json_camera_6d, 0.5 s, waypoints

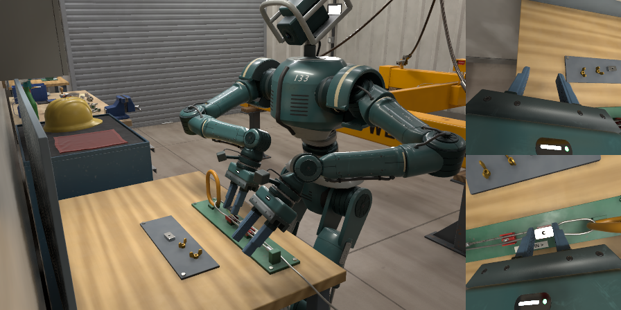R -5 151 1151, -36 93 10, -50 -28 82, 35. L 23 187 857, -64 77 0, -34 -29 90, 54. Base. Camera 558, -2 -95 -31
{"right": {"position": [-0.005, 0.151, 1.151], "rotation": [-0.791, -0.243, -0.561, -0.497, -0.281, 0.821], "gripper": 0.035}, "left": {"position": [0.023, 0.187, 0.857], "rotation": [-0.690, -0.571, -0.445, -0.341, -0.286, 0.896], "gripper": 0.054}, "base": [0.000, 0.000, 0.000]}

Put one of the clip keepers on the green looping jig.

{"right": {"position": [-0.006, 0.164, 1.155], "rotation": [-0.791, -0.241, -0.562, -0.497, -0.281, 0.821], "gripper": 0.000}, "left": {"position": [0.023, 0.187, 0.857], "rotation": [-0.690, -0.571, -0.445, -0.341, -0.286, 0.896], "gripper": 0.054}, "base": [0.000, 0.000, 0.000]}
